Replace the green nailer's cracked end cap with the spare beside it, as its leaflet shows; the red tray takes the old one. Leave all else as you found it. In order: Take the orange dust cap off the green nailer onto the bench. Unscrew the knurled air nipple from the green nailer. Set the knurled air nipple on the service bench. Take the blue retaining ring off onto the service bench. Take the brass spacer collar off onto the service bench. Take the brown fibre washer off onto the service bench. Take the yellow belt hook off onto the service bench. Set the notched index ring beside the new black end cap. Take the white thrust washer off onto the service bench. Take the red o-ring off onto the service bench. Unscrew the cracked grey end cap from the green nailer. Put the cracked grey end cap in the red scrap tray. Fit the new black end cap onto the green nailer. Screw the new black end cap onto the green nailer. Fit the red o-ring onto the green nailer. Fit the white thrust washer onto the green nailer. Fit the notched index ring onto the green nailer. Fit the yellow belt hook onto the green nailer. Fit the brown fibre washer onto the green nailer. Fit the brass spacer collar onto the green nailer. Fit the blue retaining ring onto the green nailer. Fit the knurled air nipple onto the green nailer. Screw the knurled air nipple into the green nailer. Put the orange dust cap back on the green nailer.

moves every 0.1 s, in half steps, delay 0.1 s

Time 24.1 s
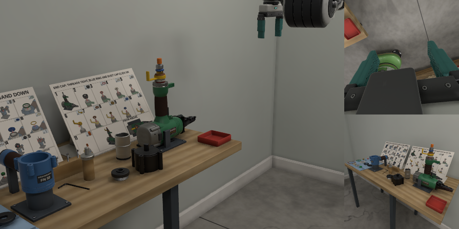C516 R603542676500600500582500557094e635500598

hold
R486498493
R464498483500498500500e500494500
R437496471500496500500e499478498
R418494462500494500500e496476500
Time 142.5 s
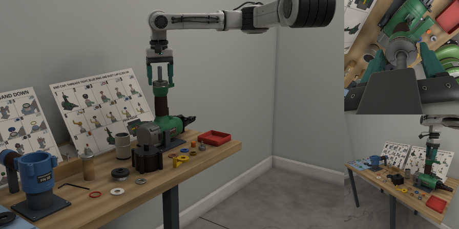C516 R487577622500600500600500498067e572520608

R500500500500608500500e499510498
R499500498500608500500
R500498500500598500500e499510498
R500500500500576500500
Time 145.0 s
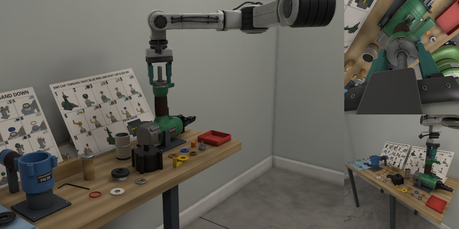C516 R487577622500600500591500540056e572518608

R502498499500390500500e501488502
R502498499500392500500
R502498499500392500500e501486502
R502498499498390501500
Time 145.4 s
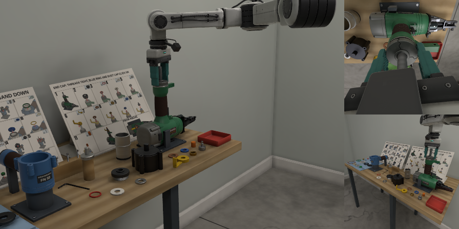C516 R487577622500600500534500594056e572516609

R502498499498390501500
R502498499498392501500e503492501
R502498499498392501500
R502498499498390501500e503490501
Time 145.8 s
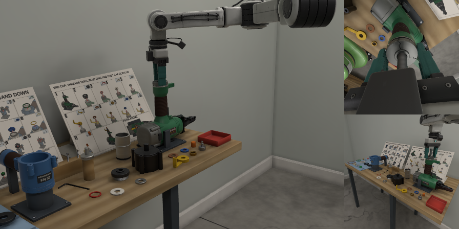C516 R487577622500600500456500590056e572514609

R503498501500390500500
R503498501500392500500
R501498502500392500500e498492501
R501498502500390500500
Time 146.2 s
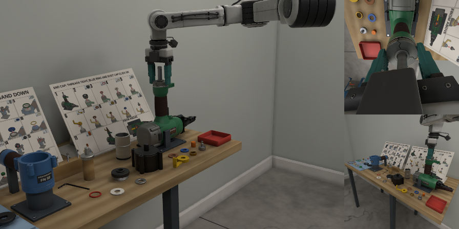C516 R487577622500600500405500530056e572513609

R501498502500390500500e498490501
R501498502500392500500
R501498502500392500500
R501498502500390500500e500496500
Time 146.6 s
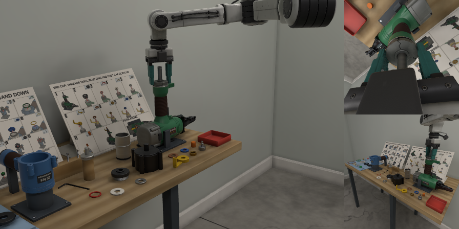C516 R487577622500600500418500443056e572512609

R501498502500390500500
R500498500500404500500e500492500
R500498500500426500500
R500498500500452500500
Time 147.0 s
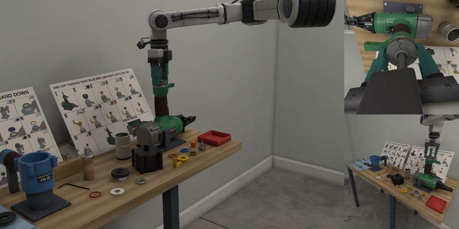C516 R487577622500600500468500405056e572511609

R500498500500478500500
hold
hold
hold
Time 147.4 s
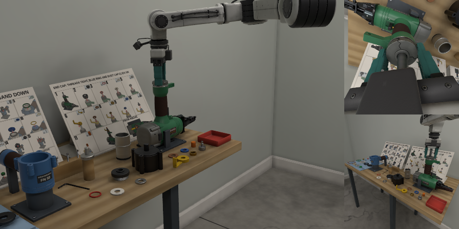C516 R487577622500600500483500401056e572511609

hold
hold
hold
hold
R500496500500500500514
R500496500500500500511
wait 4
R500502500500512500500
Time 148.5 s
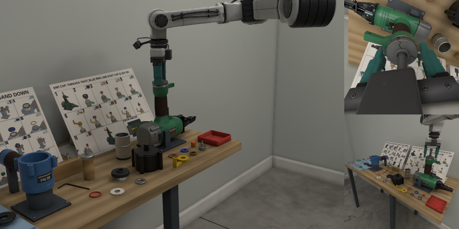C516 R487576622500600500483500401067e572511609

R500500500500532500500
R499500498500560500500e500498500
R501500497500588500500
R502500499500604500500e498498501
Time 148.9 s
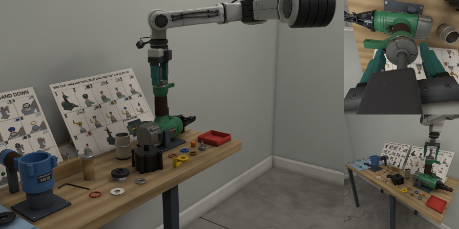C516 R487577622500600500444500417067e572511609

R500498500500608500500
R500498500500608500500
R500500500500608500500e500504500
R500500500499610498500
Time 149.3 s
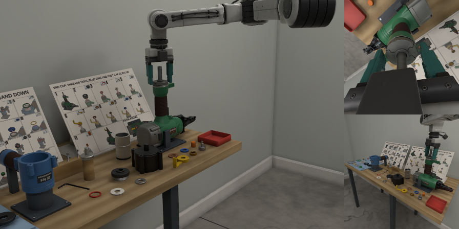C516 R487577622500600500402500482067e572512609

R500500500499610498500
R500500500500608500500e502508499
R502500499500608500500
R501498497500610500500e500504500
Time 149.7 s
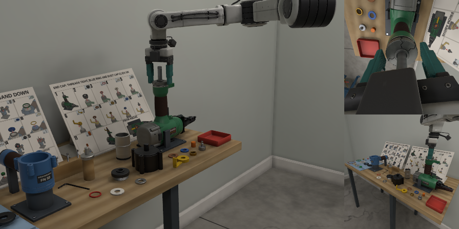C516 R487577622500600500419500559067e572514609

R500500500500610500500
R500498500500608500500e500502500
R500500500500608500500
R500500500500608500500e500504500
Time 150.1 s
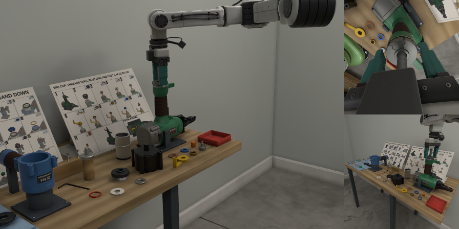C516 R487576622500600500487500599067e572515609

R500500500500608500500
R500498500500610500500
R501498497500610500500e497510499
R502500499500608500500
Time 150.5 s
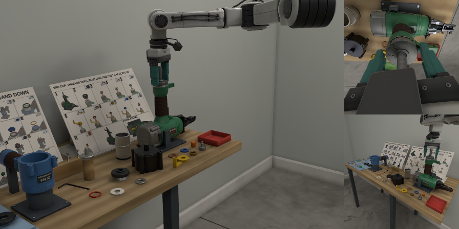C516 R487576622500600500563500578067e572517609

R500500500500608500500e502504499
R500500500498610501500
R499498498500608500500
R500500500500608500500e497508499
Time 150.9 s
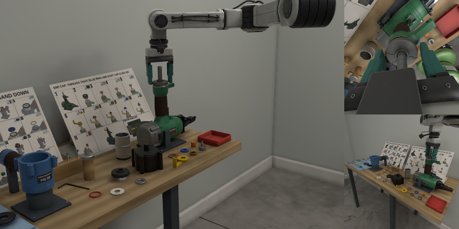C516 R487577622500600500600500509067e572519608

R500500500500608500500
R500498500500610500500
R500500500500610500500e499510498
R502500499500596500500
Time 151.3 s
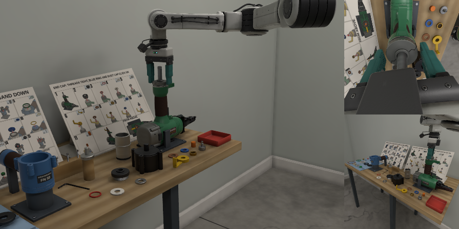C516 R487577622500600500569500427067e572521608

R502498499500574500500
R499498498500548500500
R500500500500522500500
R500500500
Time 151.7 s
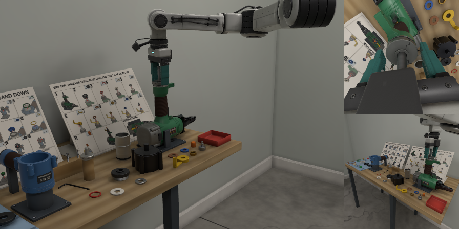C516 R487577622500600500544500410067e572523607

hold
R500498500500500500460
R502500499500500500460
R502500499500500500460
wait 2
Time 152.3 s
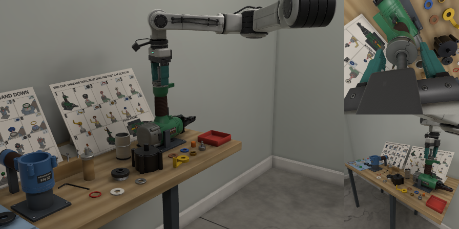C516 R487577622500600500544500410062e572523607

R500498500500498500460
R499498498500498500490
R499498498500500500490
R499498498500488500490
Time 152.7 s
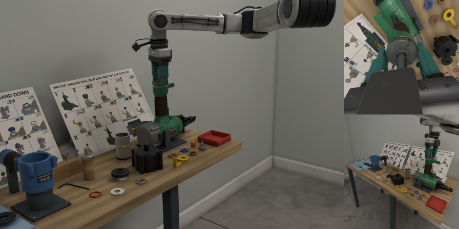C516 R487577622500600500545500411057e572523608

R500498500500466500500e501490502
R500498500500440500500
R500498500500414500500e501488502
R499498498500396500500
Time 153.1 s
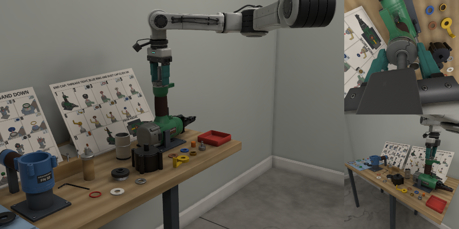C516 R487577622500600500577500436057e572521608

R499498498500392500500e499484503
R499498498500390500500
R499498498500390500500e501486502
R501498497500390500500
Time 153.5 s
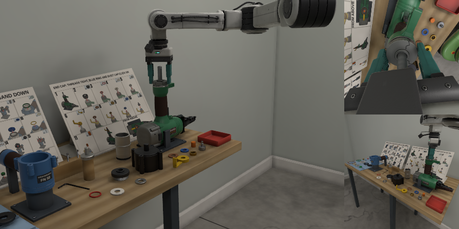C516 R487577622500600500600500502057e572518608

R501498497500392500500e501488502
R501498497500392500500
R501498497500390500500e501486502
R502498499500390500500
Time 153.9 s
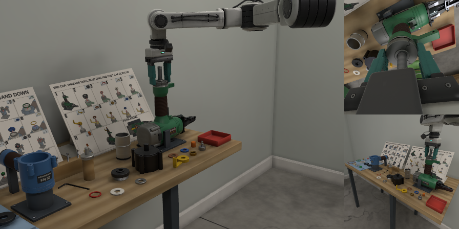C516 R487577622500600500568500573057e572516609

R502498499500390500500
R502498499500392500500e503492501
R502498499500392500500
R502498499500390500500e503490501
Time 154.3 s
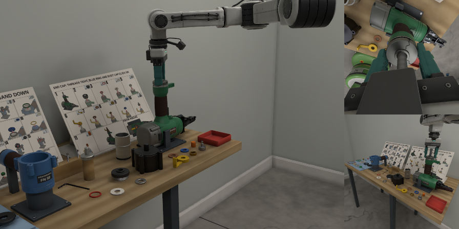C516 R487576622500600500494500600057e572515609

R502498499500390500500
R502498499500392500500e498492501
R502498499500392500500
R500498500500390500500e500494500
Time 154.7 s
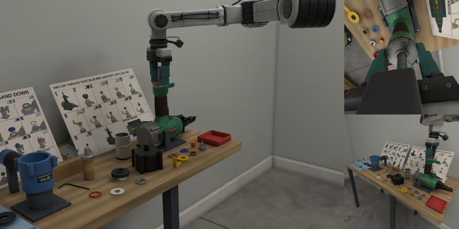C516 R487576622500600500424500565057e572513609

R500498500500390500500
R500498500500392500500e498488501
R500498500500392500500
R500498500500390500500
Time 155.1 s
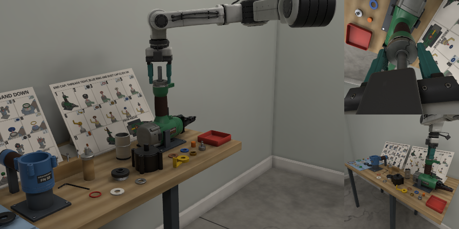C516 R487576622500600500401500490057e572512609

R500498500500390500500e500494500
R500498500500390500500
R500498500500390500500
R500498500500404500500e500494500
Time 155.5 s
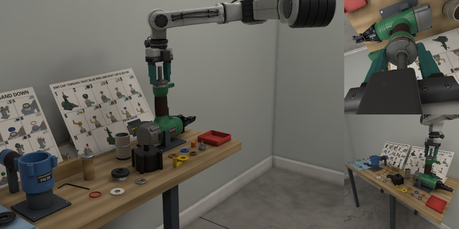C516 R487576622500600500439500421057e572511609

R500498500500426500500
R500498500500452500500
R500498500500478500500
hold
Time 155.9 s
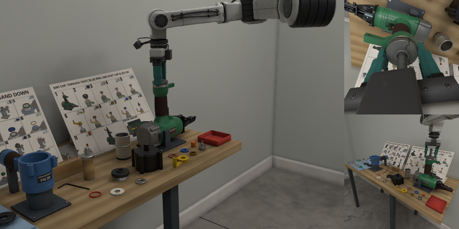C516 R487576622500600500483500402057e572511609

hold
R500498500500500500514
R500498500500500500510
hold
hold
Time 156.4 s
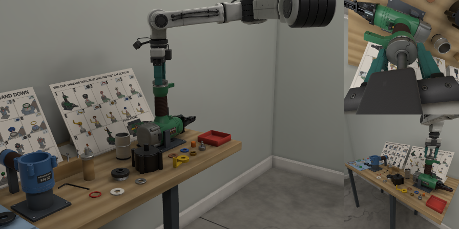C516 R487576622500600500484500401062e572511609

hold
hold
R500500500500504500500
R500500500500522500500
R499500498500546500500e500496500
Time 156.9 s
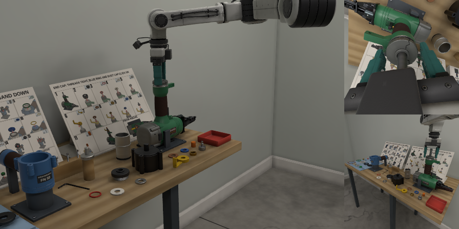C516 R487576622500600500480500402067e572511609

R500498500500576500500
R500498500500596500500
R502500499500606500500e500506500
R502500499500608500500
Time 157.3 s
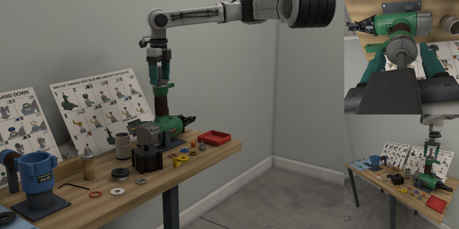C516 R487576622500600500429500429067e572511609

R500500500500610500500e500502500
R499500498500610500500
R499498498500608500500e500502500
R502500499500608500500
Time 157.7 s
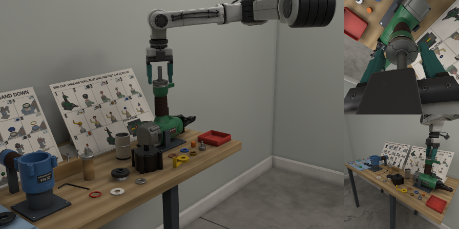C516 R487576622500600500400500503067e572512609

R500500500500610500500e500504500
R500500500500610500500
R500498500500608500500e496506500
R500498500500608500500
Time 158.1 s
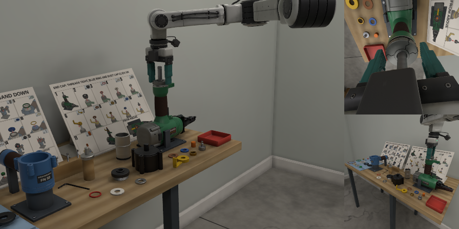C516 R487576622500600500433500574067e572514609

R500498500500610500500e500500500
R502500499500610500500
R502500499500608500500
R500500500498608501500e502508499
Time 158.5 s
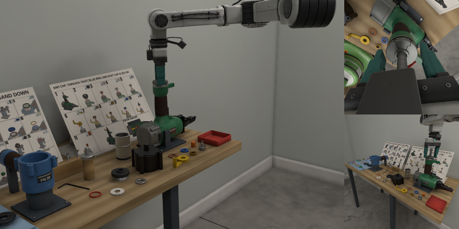C516 R487576622500600501507499600067e572515609

R500500500498610501500
R500498500499610498500
R499500498499608498500e499506498
R499500498500608500500
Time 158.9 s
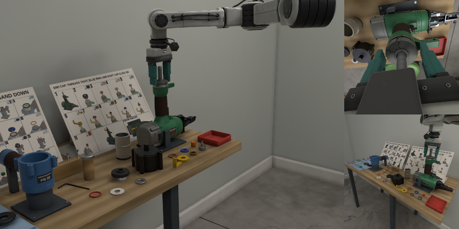C516 R487576622500600500577500564067e572517608

R502498499500608500500
R500498500500608500500e504510498
R500500500500610500500
R500500500500610500500e497508499
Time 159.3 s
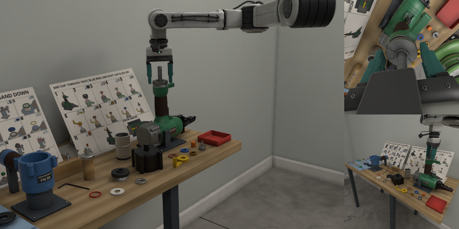C516 R487576622500600500599500489067e572519608

R500500500500608500500
R500498500500604500500e497508499
R502500499500586500500
R502500499500564500500
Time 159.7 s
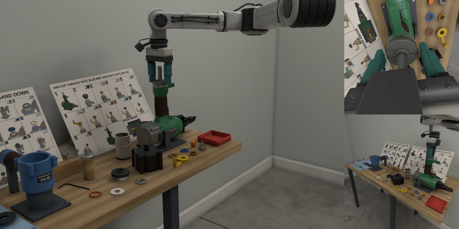C516 R487576622500600500563500422067e572521608

R500500500500534500500
hold
hold
R500498500500500500460
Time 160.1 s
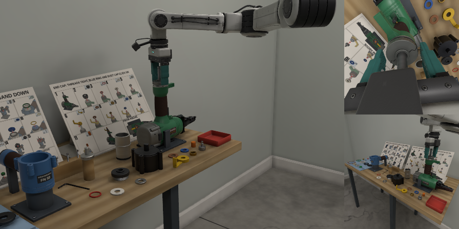C516 R487576622500600500545500411067e572522608

R500498500500500500460
R502498499500500500460
R502500499
R500500500500500500460
R499500498500500500490
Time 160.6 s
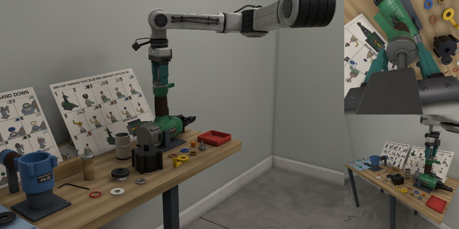C516 R487576622500600500545500410057e572522608

R499500498500496500490
R500500500500478500490
R500500500500456500500e501490502
R500500500500430500500
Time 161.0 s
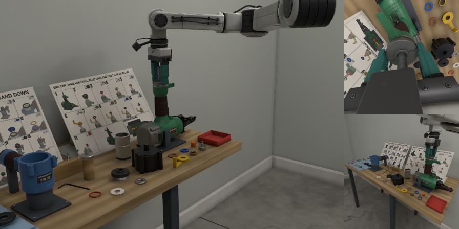C516 R487576622500600500559500419057e572521608

R500498500500410500500e501486502
R499498498500402500500
R499498498500398500500e501486502
R499498498500398500500
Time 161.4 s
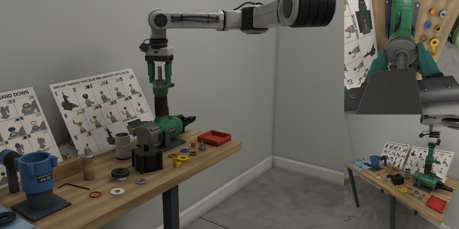C516 R487576622500600500599500485057e572519608

R499496498500398500500
R501496497500398500500e503490501
R502496499500398500500
R502496499500398500500e501486502
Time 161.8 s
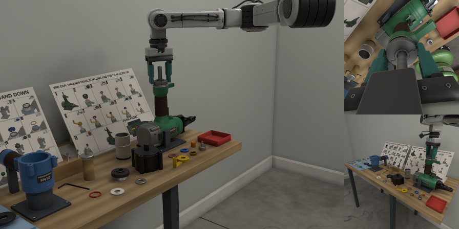C516 R487576622500600500587500549057e572517608

R501496497500398500500
R501496497500398500500e501486502
R502494499500398500500
R502494499500398500500
